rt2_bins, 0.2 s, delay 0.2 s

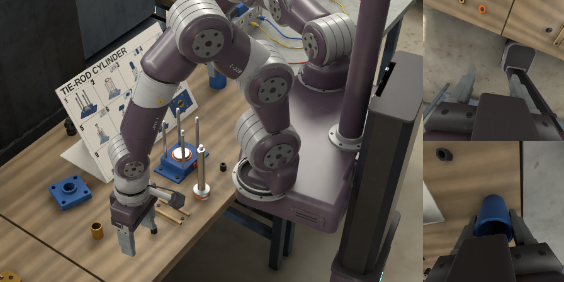R 491 -496 67, -1 1 -100, -15 -99 -1, 59. L 251 380 300, 0 -1 -100, 1 -100 1, 66. Base. Camera -247 1064 1321, 32 -66 -67, -90 -44 0

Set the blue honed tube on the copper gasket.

0 125 150 146 128 128 128 123 128 127 128 128 128 128 75 128 128 128
